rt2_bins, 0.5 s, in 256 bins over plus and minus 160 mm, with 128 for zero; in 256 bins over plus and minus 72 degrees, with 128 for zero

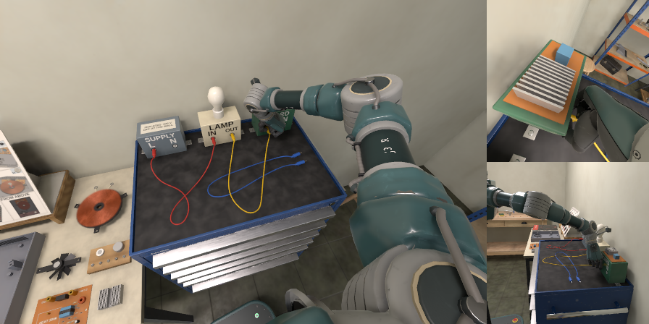R 635 -377 990, 27 13 -95, -23 -95 -20, 0, tips 15 36 105, 18 56 108, 6 45 63, -11 43 56, -22 42 51. Base. Head -25 52. Camera 116 -36 1568, 57 -26 -78, -42 -91 0

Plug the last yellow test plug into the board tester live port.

0 120 129 129 128 128 128 249 123 107 141 124 148 143 128 128 128 128 128 128 128 128 128 129 128 128 128 128
